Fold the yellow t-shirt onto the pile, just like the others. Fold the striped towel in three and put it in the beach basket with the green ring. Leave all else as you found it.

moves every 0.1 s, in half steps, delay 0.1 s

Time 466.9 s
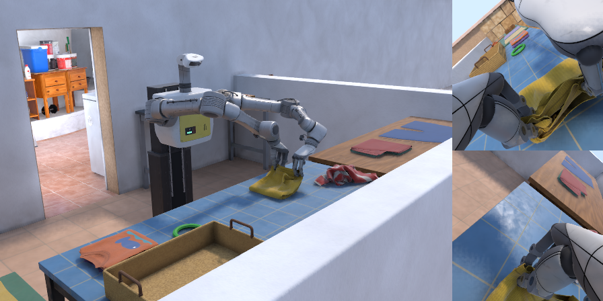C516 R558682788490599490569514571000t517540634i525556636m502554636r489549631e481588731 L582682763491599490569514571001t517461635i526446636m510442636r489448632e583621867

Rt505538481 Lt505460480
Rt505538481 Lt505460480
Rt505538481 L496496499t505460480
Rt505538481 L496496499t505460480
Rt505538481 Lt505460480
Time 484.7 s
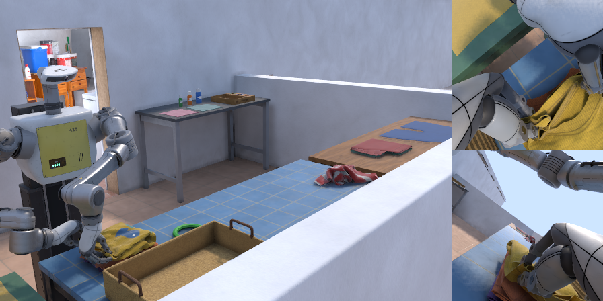C516 R371686604543578544555438556000t517542634i525558636m502554636r489549631e255637573 L395687580543579544555439557001t516462635i526446636m509443637r489448632e397612655

Rt505536481 L500498506t506458479
Rt505536481 Lt506458479
Rt505536481 Lt506458479
Rt505536481 Lt506458479
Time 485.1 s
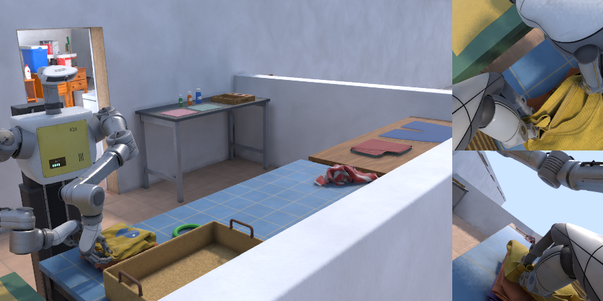C516 R370687604543578544555438556000t517542634i525558636m502554636r489550631e255637573 L395687580543579544555439557001t516462635i526446636m509443637r489448632e398612655

Rt505536481 Lt506458479
Rt505536481 Lt506458479
Rt505536481 Lt506458479
Rt505536481 Lt506458479
Rt505536481 Lt506458479
Rt505536481 Lt506458479
Rt505536481 Lt506458479
Rt504535482 Lt506459480
R499498503t503526487i496484492m504491494r500505500e501514504 Lt504468486i495515493m497509495r500496500
Rt500506496i499501498m504504498r500515501e500520506 Lt501489495i498498498m498496497r500489500
Rt498490500i500512499m504515499r500518502 Lt499506499i500491499m498487499r500485500
Rt498486501i500514500m501516499r500518501 Lt498510499i502485500m499486499r500483501
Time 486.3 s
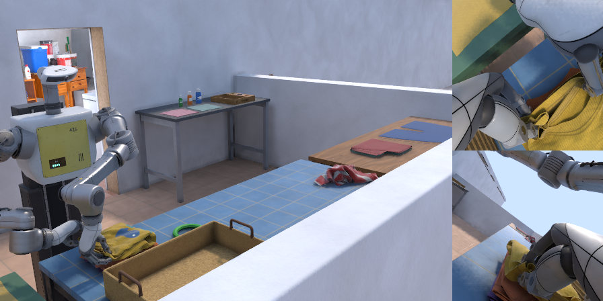C516 R370687604543578544555438556000t517543633i525561636m506558636r489559632e255639574 L395687580543579544555439557003t517460634i523442636m507440635r489442631e398612655

Rt497484502i500512500m501514500r500509499 Lt498513500i501484499m499488500r500491500
Rt499492501i500505500m500506500r500505499 Lt499507500i500490500m499494500r500494500
Rm500501500 Lt500502501i500498500r500498499
Ri500499500m500498500r500501500 Lt500499501m500498501
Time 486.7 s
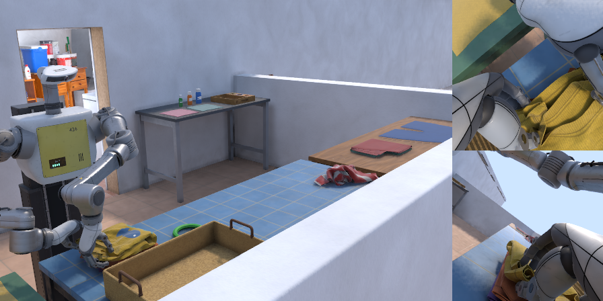C516 R370686604543578544555438556027t515530634i525573635m507574635r489572631e254639574 L395687580543579544555439557029t515472634i525427635m506428635r489429632e398612655

R501498502 L499498504t501494499i500500499r500502500
Ri500499500e501512504 L499496504t501488498i500503499m500502500r500504500
Lt501487497i499504499m500503499
Lt501490498i499505500m500504499
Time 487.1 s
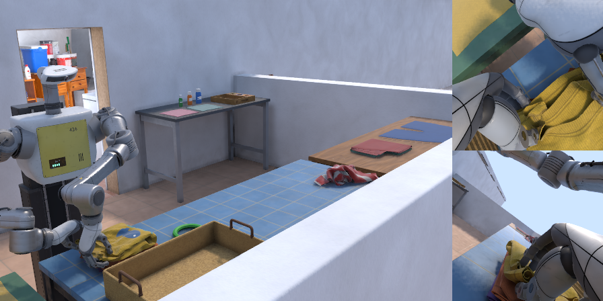C516 R370686604543578544555438556026t515529634i525572635m507572635r489572631e254639574 L395686580543579544555439557019t516464633i525429634m506428635r489431631e398612655

R501496504 L499496504t500497499i500502500r500501500
Lt499502500r500502500
R499496503 Lt499504501i501499500
R499496503t500500501 L499496504t499504502i500498501m500500501
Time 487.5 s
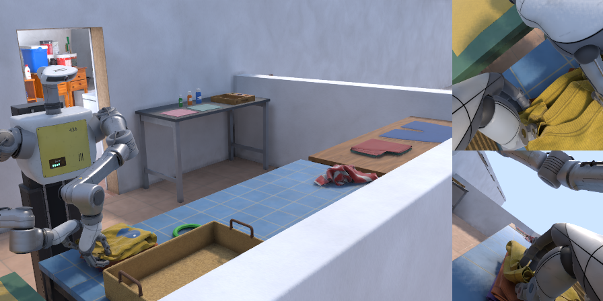C516 R371686604543579544555438556027t515529634i525572635m507572635r489572631e254640574 L395686580543579544555439557012t517459632i524432634m506431634r489433631e398611655

Rt500501500 Lt499504502m500499501
Lr500501500
Lm500501500r500502500
hold
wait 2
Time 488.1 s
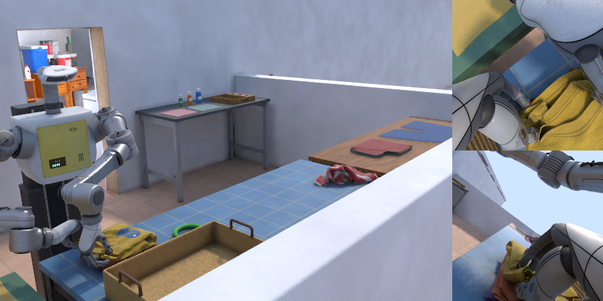C516 R370686604543579544555438556026t515530634i525572635m507572635r489572631e254640574 L395686580543579544555439557017t516464634i524430635m506431635r489435631e398611655

L502496506
hold
L500498506
hold
hold
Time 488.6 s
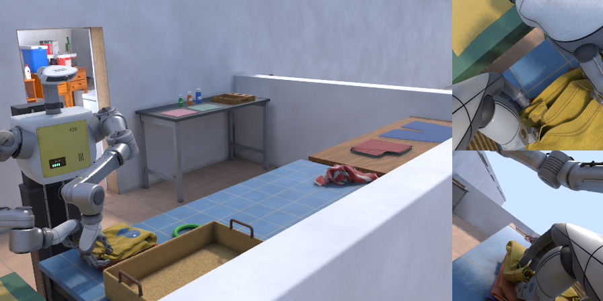C516 R370686604543578544555438556026t515530634i525572635m507572635r489572631e254640574 L395686580543579544555439557017t516464634i524430635m506431635r489436631e398611655

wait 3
R495498497497500503500 L496498499497500503500
R491500492495500504500 L492498494496500506500
R489500491496500506500 L489498493494500506500
R489500491496500506500 L487498494492500507500
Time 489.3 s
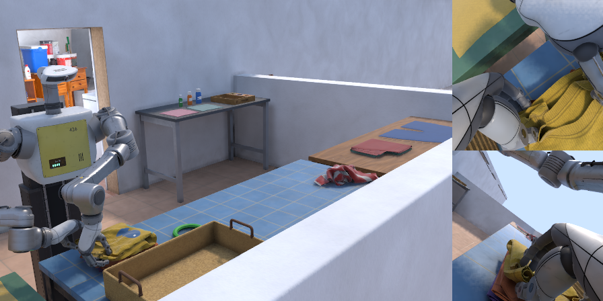C516 R369686602542580543556440557026t515530634i525572635m507572635r489572631e254638574 L394686579541581543556441558017t516464634i524430635m506431635r489436631e398612655

R489500493494500506500 L490498495492500507500
R489500493494500506500 L490498495492500507500
R491498490493500504500 L489498493492500507500
R491498490493500504500 L489498493492500507500
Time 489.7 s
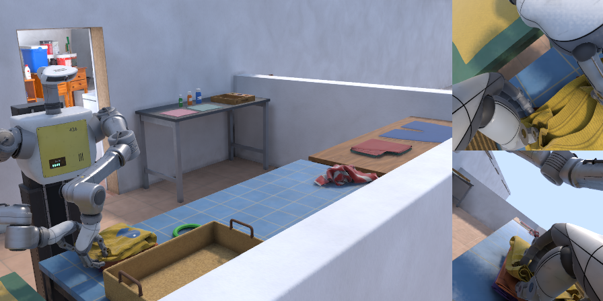C516 R367687600538583540558445560025t515530634i525572635m507572635r489572631e252635573 L391686577537585538559447561017t516464634i524430635m506431635r489436631e400612656

R489500491494500506500 L489498493492500507500
R489500493496500506500 L490498495492500507500
R494498496 L493498498
Lt499506500i500499500m500497500r500493500
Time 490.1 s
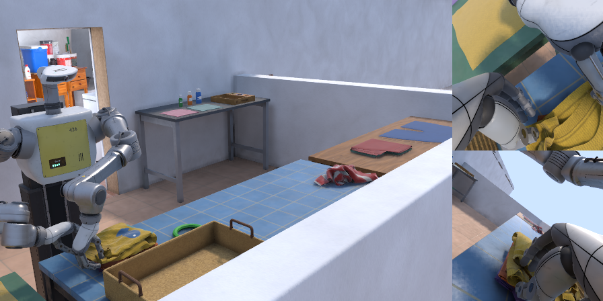C516 R365687597535586536560449562026t515530634i525572635m507572635r489572631e251632573 L389687574533589533562454563017t516464634i524430635m506431635r489436631e401613657

Li500498500r500492500
hold
hold
hold
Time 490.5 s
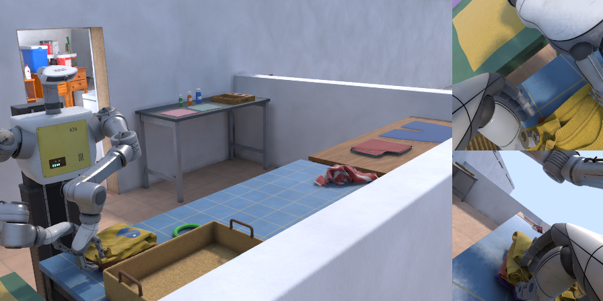C516 R364687597535586536560450562026t515530634i525572635m507572635r489572631e251632573 L389687574532589533562454564025t515470634i524429635m506429635r489428631e401613657

hold
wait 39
R496494499495500504500 L496492501497500505500
R490488495494500506500 L491488497492500509500
R489484493492498507500 L490486495490498509500
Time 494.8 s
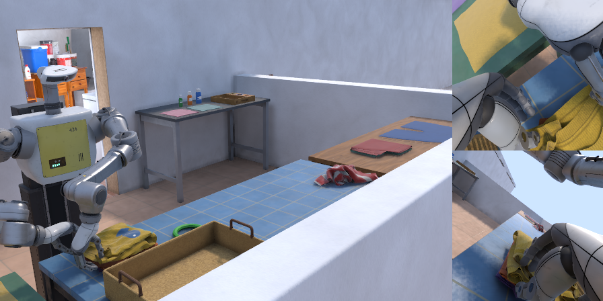C516 R364686596534588534561452563026t515530634i525572635m507572635r489572631e251631572 L388686573530590532563457564026t515470634i524428635m506429635r489428631e401613657

R489484493492498507500 L492486496492498507500
R494474496490500509500 L498474501494500506500e511488507
R499460503489500512500e510454491 L504460505494500506500e518478505
R502452506487500513500e511448490 L507452508494500506500
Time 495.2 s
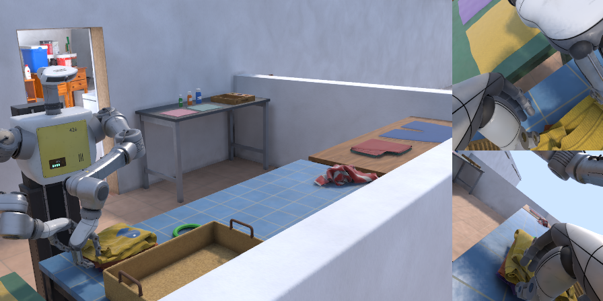C516 R362683595529591530563458565026t515530634i525572635m507572635r489572631e251625571 L387683572526593527565463567026t515470634i524428635m506429635r489428631e405611659

R502450508487500513500e512452492 L507450508495500504500
R502452506487500511500 L507452508497500503500
R504452501487500511500 L511452509497500503500
R515450489486500515500 L528454522
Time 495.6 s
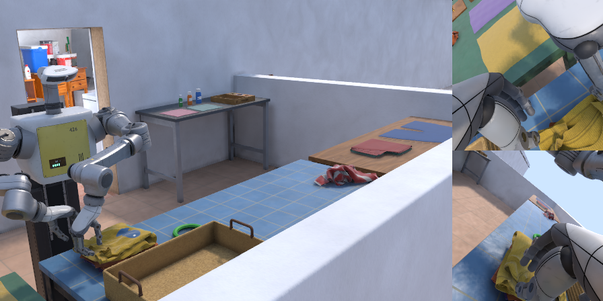C516 R362672595520596520567472569026t515530634i525572635m507572635r489572631e252614570 L388672572522595523566468568026t515470634i524428635m506429635r489428631e410605661

R529448480483500518500 L550452536502500499500
R538446475479500519500 L560452543503500497500
R538446473479500519500 L559452546505500496500e535468529
R535446472481500519500 L557452545505500496500e530466528
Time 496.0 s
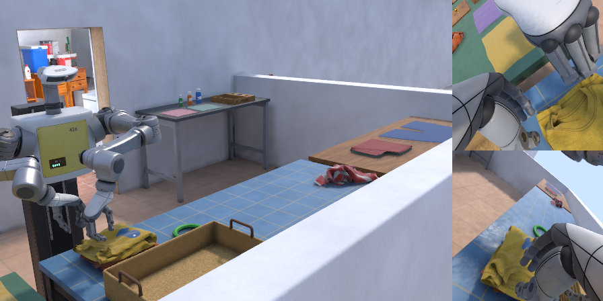C516 R368662589506600507569490572026t515530634i525572635m507572635r489572631e261607568 L399662579523594524566467568026t515470634i524428635m506429635r489428631e420600668

R533448472480500517500 L556452543505500496500
R536448474478500518500 L558452544505500496500
R536448474479500519500e576460501 L558452544505500496500
R536448474479500519500 L559452546505500496500
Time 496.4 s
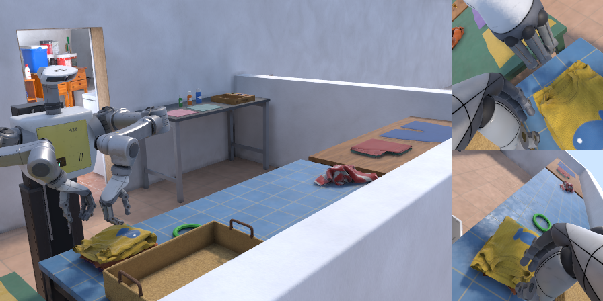C516 R374651582493599493569510572026t515530634i525572635m507572635r489572631e274600566 L411652588526593527565463567026t515470634i524428635m506429635r489428631e428593675

R536448474479500519500 L559452546505500496500e520472529
R536448474479500519500 L558452544505500496500
R532452475480500517500 L553454540505500496500
R520470485489500510500 L534472527
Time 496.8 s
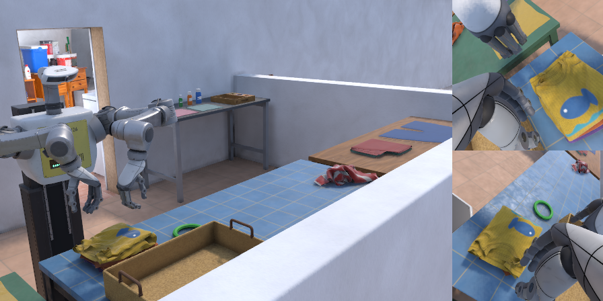C516 R381640575478595479566530569026t515530634i525572635m507572635r489572631e289591568 L424642597529591529564459565026t515470634i524428635m506429635r489428631e433586683

R508488498495500504500
hold
hold
hold
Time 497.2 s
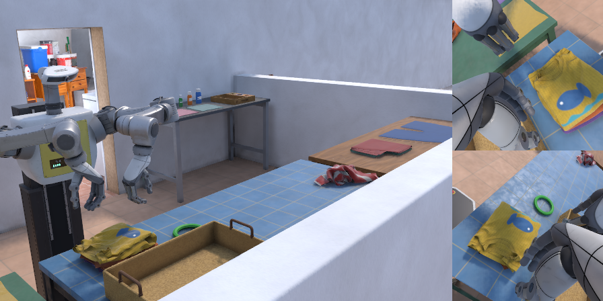C516 R383637573475594475565535567026t515530634i525572635m507572635r489572631e295588569 L427640599529591530563458565026t515470634i524428635m506429635r489428631e435585685

hold
hold
R501500504 L501500502
hold
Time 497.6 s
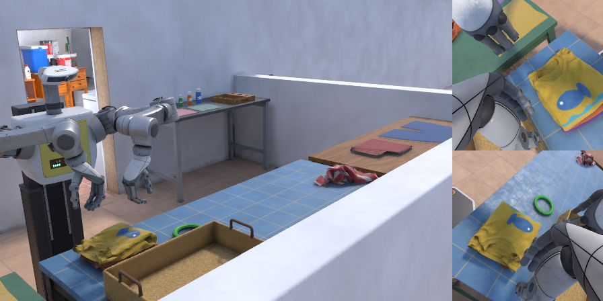C516 R383638573475594475565535567026t515530634i525572635m507572635r489572631e295588569 L427640599529591531563458565026t515470634i524428635m506429635r489428631e435585685

hold
hold
R499520528508500491500 L497518516490498509500
R496544552517500482500 L497540528481498519500
